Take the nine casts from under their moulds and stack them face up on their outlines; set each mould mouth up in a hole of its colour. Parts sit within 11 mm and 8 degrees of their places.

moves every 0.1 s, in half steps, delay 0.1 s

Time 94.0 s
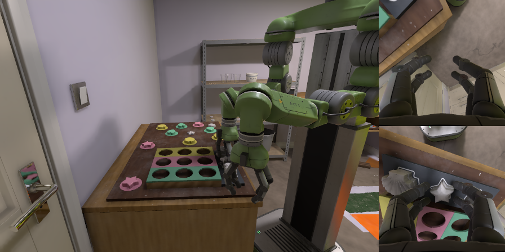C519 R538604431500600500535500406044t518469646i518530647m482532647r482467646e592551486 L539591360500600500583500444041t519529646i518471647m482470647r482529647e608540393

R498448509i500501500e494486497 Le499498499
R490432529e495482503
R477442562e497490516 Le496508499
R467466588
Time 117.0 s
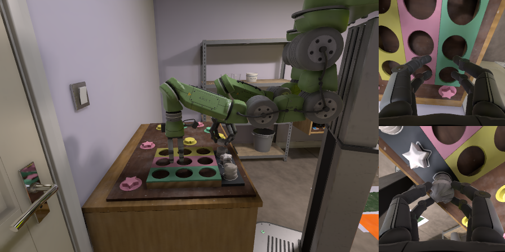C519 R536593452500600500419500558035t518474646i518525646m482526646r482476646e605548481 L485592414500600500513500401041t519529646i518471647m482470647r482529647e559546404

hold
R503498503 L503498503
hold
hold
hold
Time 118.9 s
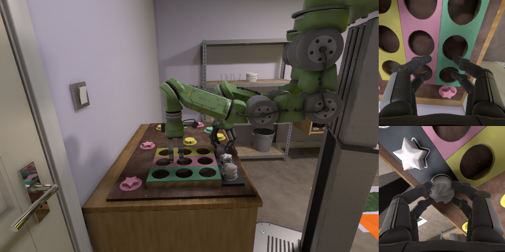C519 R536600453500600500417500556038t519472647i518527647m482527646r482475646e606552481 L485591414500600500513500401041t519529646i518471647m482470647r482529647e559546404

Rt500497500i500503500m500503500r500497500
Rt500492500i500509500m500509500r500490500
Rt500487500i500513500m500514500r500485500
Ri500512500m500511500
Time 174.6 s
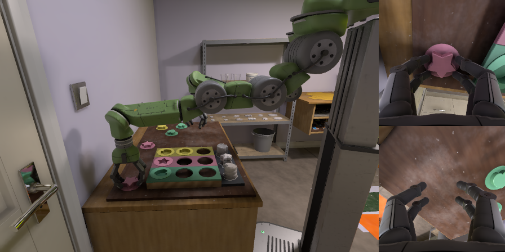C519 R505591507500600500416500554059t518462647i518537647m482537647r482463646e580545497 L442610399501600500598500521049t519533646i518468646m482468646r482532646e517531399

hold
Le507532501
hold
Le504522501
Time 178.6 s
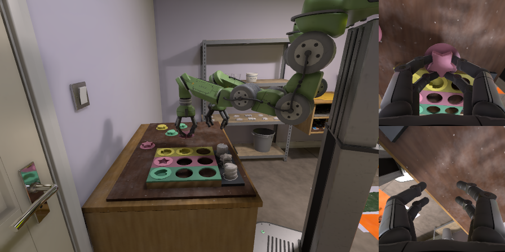C519 R535591503500600500416500554059t518462647i518537647m482537647r482463646e608550494 L492592476500600500599500512032t518524646i518476647m482487644r482513643e554538429

hold
hold
L500500497
hold
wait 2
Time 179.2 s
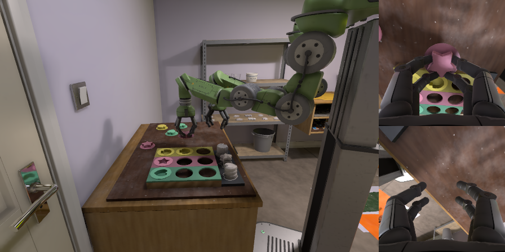C519 R535592503500600500416500554059t518462647i518537647m482537647r482463646e608550494 L492592476500600500599500512032t518524646i518476647m482487644r482513643e553538429

hold
B500498505
B500494514
R503498500 L503498500 B499489525
B499485534
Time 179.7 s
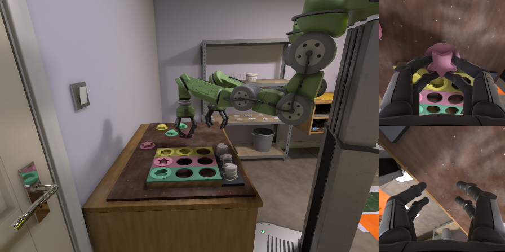C519 R534591502500600500415500552059t518462647i518537647m482537647r482463646e607550495 L492592473500600500599500515032t518524646i518476647m482487644r482513643e555538428

B499481543
B500477552
Lt500489497i499516495r500497500 B500473560
B500470567
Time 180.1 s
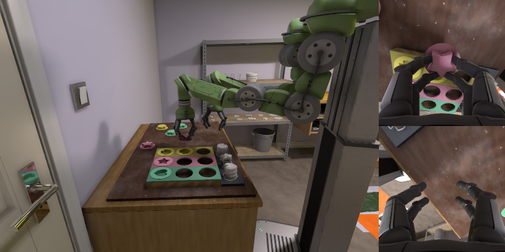C519 R530591497500600500408500540059t518462647i518537647m482537647r482463646e603550500 L492592463500600500596500528032t518524646i518476647m482487644r482513643e560538426

B500468572
B500467577
B500465581
B500464584
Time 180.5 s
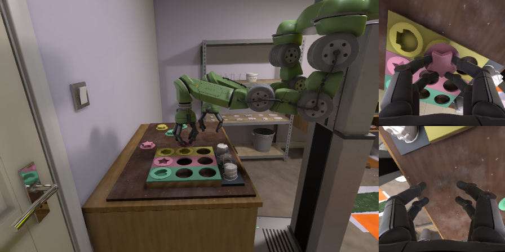C519 R524591487500600500402500520059t518462647i518537647m482537647r482463646e595550505 L494592446500600499588500547032t518524647i518476647m482487644r482513644e569538424

B501463584
B501464583
B500464582
B500465579
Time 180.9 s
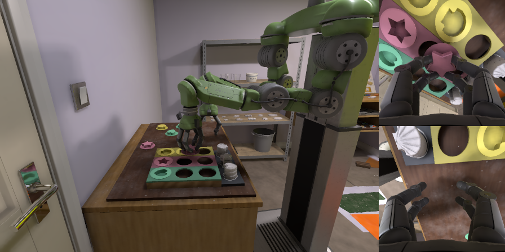C519 R520591474500600500400500495059t518462647i518537647m482537647r482463646e584550509 L501592427500600500574500567032t518524647i518476647m482487644r482513644e579538425

B500467574
B500470569
B500473563
Li499516495m499503499r499496498 B500476556
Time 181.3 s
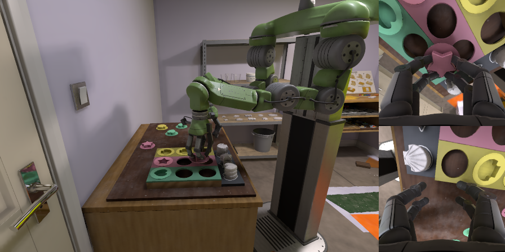C519 R519591463500600500403500474059t518462647i518537647m482537647r482463646e575550511 L511592413500600499558500581032t518524647i518476647m482487644r482513644e587538427

B499479547
B499483538
B500488528
B500493518
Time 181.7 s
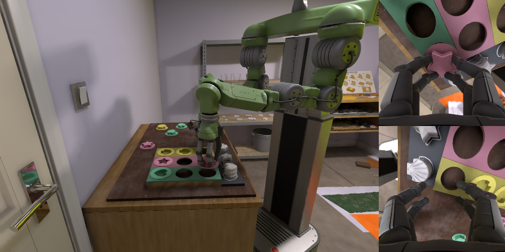C519 R520591456500600500408500462059t518462647i518537647m482537647r482463646e570550511 L518592405500600499547500588032t518524647i518476647m482487644r482513644e592538429

B500497508
hold
hold
hold
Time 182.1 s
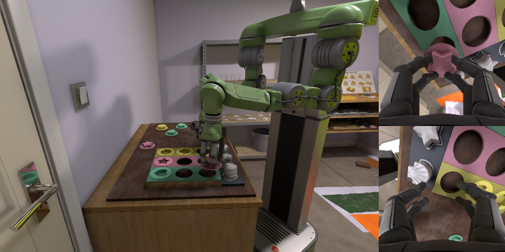C519 R520591455500600500408500460059t518462647i518537647m482537647r482463646e569550510 L520592404500600500545500589032t518524647i518476647m482487644r482513644e592538429

hold
R495502493494494489500t500498500i500502500m500502500r500497501 L500492503509496502500
R489506485483488477500t500493500i500508500m500508500r500492501 L499486504520494505500
R482512476473482468500t500489500i500512500m500512500r500488500 L496496504534488507500
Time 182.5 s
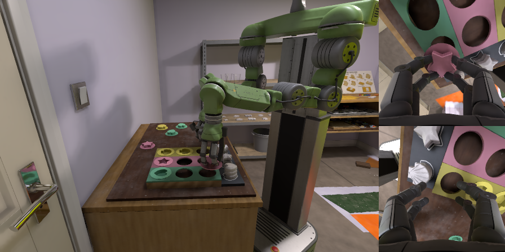C519 R520592453505600497410503457061t518461647i518538647m482538647r482462647e566550509 L520591404499600504543497590032t518524647i518476647m482487644r482513644e592536427

R480518469465478464500e473498492 L495510506543486509500e496506462
R477516466460478464500 L495514506550484513500
R477508466456478466500 L495508506552482514500
R478498467450480472500 L496498507552482514500
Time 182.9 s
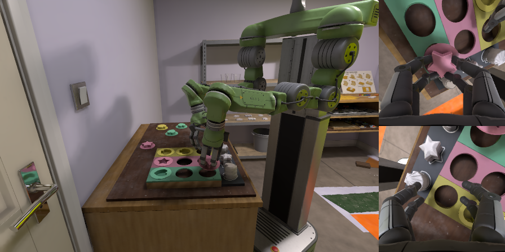C519 R516595446532591475419513442081t518451647i518549647m482549647r482451647e556549507 L518592406490594534535471589032t518524647i518476647m482487644r482513644e593537420

R480492469448484475500 L495494509553482515500
R481484470445486478500 L496488510552482517500
R481478470442488481500 L496484510551482518500
R483474468441490485500 L496480510551484518500
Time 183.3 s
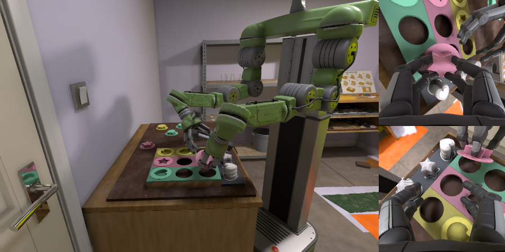C519 R512592438552569450429502430082t518451647i518549647m482549647r482451646e546550507 L516590409475573563529443577032t518524647i518476647m482487644r482513644e595537413

R483470468441494488500 L496478510552484520500
R483466468441496491500 L495472509551484521500
R484462470440500492500 L495470512549484523500
R487460470440502495500 L494466513549484523500
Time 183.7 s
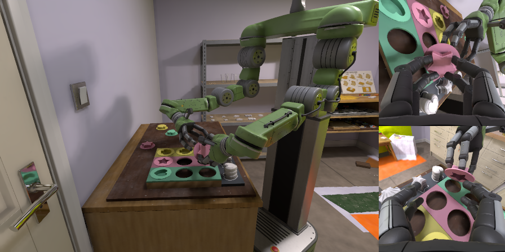C519 R508585431559538429432477431082t518451647i518549647m482549647r482451646e540553507 L514584411458541581531423556032t518524647i518476647m482487644r482513644e598540409

R487462472442506496500 L496468513547486523500
R487464475449508500500 L498470511541488520500i499516495m499503499r499497499
R490470481459508501500 L499476510532490518500
R495480488473504500500 L499484507522494512500
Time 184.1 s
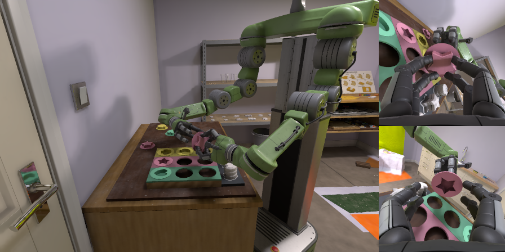C519 R504576425557507418429454447082t518451647i518549647m482549647r482451646e538556507 L512577413446508584539414533032t518524647i518476647m482487644r482513644e600545410

R500492494487502499500 L500492506510498507500
Li499516496m499503500r499497499
Li499516496m499503500r499497499
Li499516495m499503499r499497499
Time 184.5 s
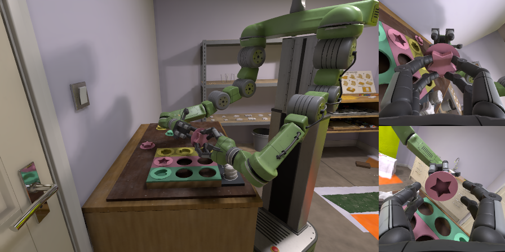C519 R504575423556500417428450452082t518451647i518549647m482549647r482451646e538556506 L512576414444500583542414528032t518524647i518476647m482486644r482513644e600546410

hold
R504498498
R511498491
R516500482499500499500
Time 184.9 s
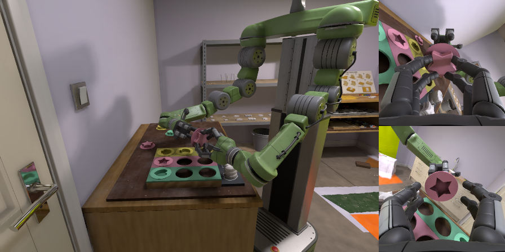C519 R504575423556500417428450452082t518451647i518549647m482549647r482451646e538556506 L512576414444500583542414528032t518524647i518476647m482487644r482513644e600546410

R519500479
R517498481
R512498487
R508498491
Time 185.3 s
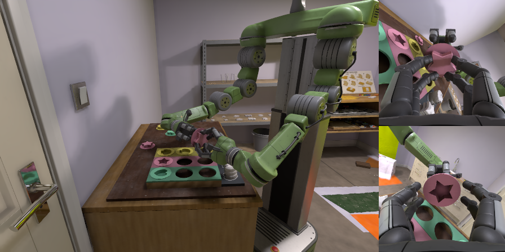C519 R507575418556499417428450452082t518451647i518549647m482549647r482451646e540557505 L512576414444500583542414528032t518524647i518476647m482487644r482513644e600546410

L501498501
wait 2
Li499516495m499503499r499497499
Li499516495m499503499r499497499
Li499516495m499503499r499497499
Li499516495m499503499r499497499
Li499516495m499503499r499497499
Li499516495m499503499r499497499
Li499516495m499503499r499497499
Li499516495m499503499r499497499
Li499516495m499503499r499497499
R503500503 Li499516495m499503499r499497499
Li499516495m499503499r499497499
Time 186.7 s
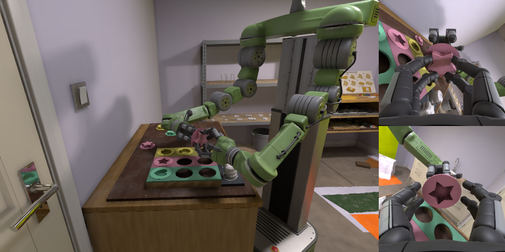C519 R508575418556499417428450452082t518451647i518549647m482549647r482451646e540557504 L512576414444500583542414528032t518524647i518476647m482487644r482513644e600546410

Li499516495m499503499r499497499
Li499516495m499503499r499497499
R501498501 Li499516495m499503499r499497499
Li499516495m499503499r499497499
Li499516495m499503499r499497499
Li499516495m499503499r499497499
Li498516495m499503499r499497499
Rt500505500i500497500m500497500r500504500 Li498516495m499503499r499497499
Rt500506500i500496500m500496500 Li498516495m499503499r499497499
Li498516495m499503499r499497499
Rt500503500i500496500m500496500r500504500 Li498516495m499503499r499497499
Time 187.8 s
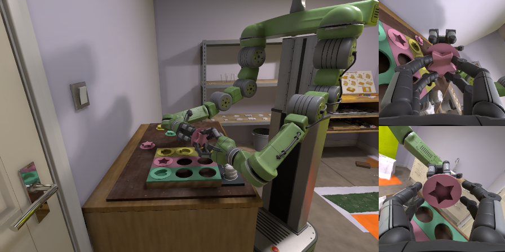C519 R508575418556499417428450452074t518456647i518546647m482546647r482454646e540557504 L512576414444500583542414528032t518524647i518476647m482487644r482513644e600546410

Rt500503500i500496500m500496500r500504500 Li498516495m499503499r499497499
Li498516495m499503499r499497499
Rt500503500i500496500m500496500r500503500 Li498516495m499503499r499497499
Rt500504500r500503500 Li498516495m499503499r499497499
Rr500504500 Li498516495m499503499r499497499
Ri500496500 Li498516495m499503499r499497499
Li498516495m498503499r499497499
Li498516495m498503499r499497499
Li498516495m498503499r498497499
Lt500490497i499514496m499502499r499497499
Lt500496499i499506499m499501500r499499500
R501496501 L503496503t500501500i500499500m500499500r500501500
R501494501 L503494503t500501500i500499500m500499500
L503494500t500502500i500499500m500498500r500502500
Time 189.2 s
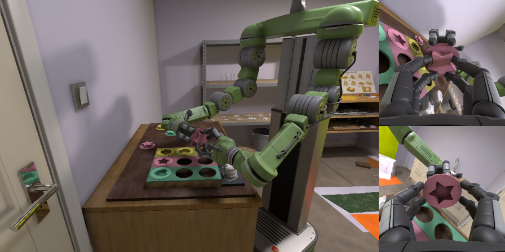C519 R508575418556499417428450452070t518458647i518544647m482544647r482457647e540557504 L512575414444500583542414528035t519525647i518474647m482485644r482514644e600546410

R492502515506500505500 L515502492494502495500t500502500i500498500m500498500r500503500
R480512528513496512500 L530510481487504488500t500504500i500496499m500495500r500506500
R476520530527492521500 L540516482475510480500t500506500i500493499m500487501r500513502
R477526523537488530500 L544520493463514472500t500504500i500496500m500487502r500513502
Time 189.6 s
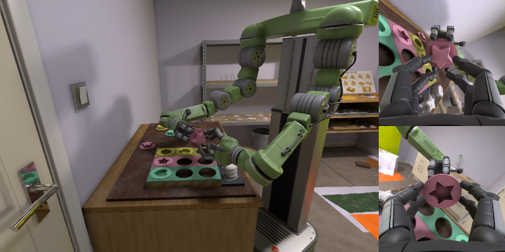C519 R504578422557512419433450445070t518458647i518544647m482544647r482457647e537555505 L517578411448512584536413535043t519530647i518470647m482480645r482520644e602544409

R480526517542486537500 L544522499454514470500m500490502r500510502
R482528514543486539500 L543522503453514469500m500495501r500506501
R482526511543486541500 L543520506452516470500i500501500
R482524511543486541500 L543520509449516470500m500498500
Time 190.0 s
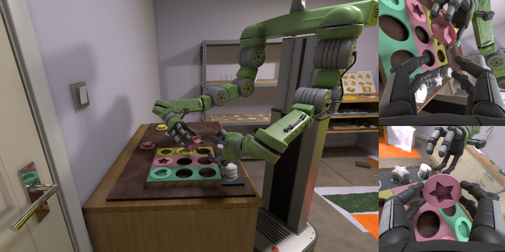C519 R500585425557550434453454425070t518458647i518544647m482544647r482457647e533549502 L526584411463550578522423560047t519531647i518468647m482470647r482530646e605539414

R485520508542484543500 L542516510447514472500
R485520508541484544500 L542514510448514475500
R485516508539484543500 L540510512448514477500
R488510508538484545500 L540506512446514479500
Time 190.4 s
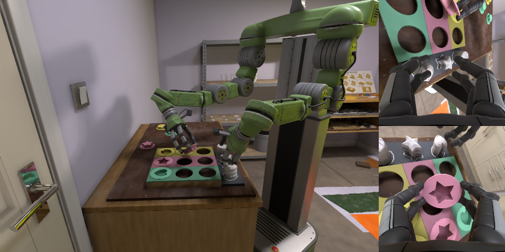C519 R496590428542581460475468409070t518458647i518544647m482544647r482457647e534545495 L535588412481581556517447583047t519531647i518469647m482469647r482531646e609537423

R489504506537484546500 L542500513445512480500
R489500506537484546500 L542496513444512482500
R491496508535486545500 L540494512447512485500
R491494508531486541500 L536494511453510487500
